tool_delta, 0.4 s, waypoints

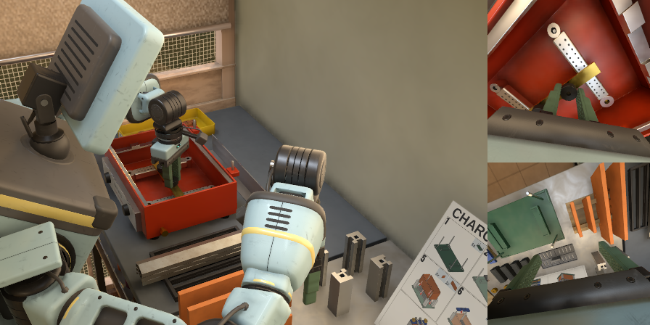R 88 701 776, 0 100 0, -37 0 93, 110. L -182 867 1317, 0 100 0, -42 0 -91, 29. Base. Camera 943, 0 53 85, 100 0 0

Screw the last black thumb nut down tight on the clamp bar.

R500500500 L500500502500500499512 B500500500
